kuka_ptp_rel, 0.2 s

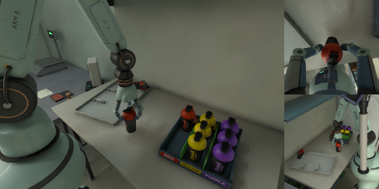R joints 17 17 136 3 22 115, 314 -97 99, 0 0 -100, -71 -71 0, 54, tips 0 -33 146, 31 18 146, -31 18 147. Torso joints 315. Base. Camera -32 -512 516, 62 59 -51, 67 -74 -5

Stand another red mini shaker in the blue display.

PTP_REL {A1 1.60, A2 -4.39, A3 -2.33, A4 -0.36, A5 6.81, A6 -2.61}
GRIP(39.0)
